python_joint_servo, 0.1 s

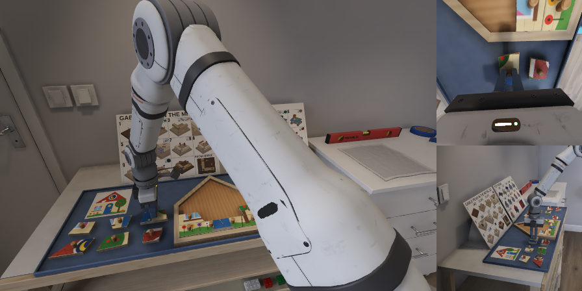R joints -31 47 97 -1 35 117, 547 293 41, 1 0 -100, -100 -8 -1, 11. Torso joints 530. Camera 22 165 548, 87 -15 -47, -17 -98 -1
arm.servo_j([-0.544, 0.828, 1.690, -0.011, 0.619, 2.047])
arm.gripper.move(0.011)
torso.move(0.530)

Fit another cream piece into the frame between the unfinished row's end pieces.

arm.servo_j([-0.525, 0.762, 1.721, -0.010, 0.655, 2.028])
arm.gripper.move(0.000)
